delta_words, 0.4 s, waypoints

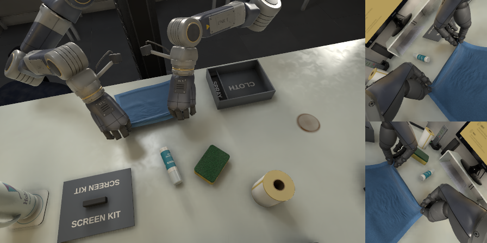R -200 519 282, -2 100 2, 67 3 -74, 0, tips 15 37 124, 22 52 126, 4 50 126, -13 47 121, -27 49 109. L -39 519 334, 1 100 3, 14 -3 99, 0, tips 15 -37 125, 21 -52 126, 3 -50 127, -13 -47 122, -28 -49 109. Camera 1296, -4 86 50, 100 5 0

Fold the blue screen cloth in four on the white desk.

R left 16 up 44 away 50 tipaway 0t506543474i496473486m501486492r500501501l500500500 L left 16 up 43 away 53 tipaway 0t506454472i497526486m503516491r500500500l500500500
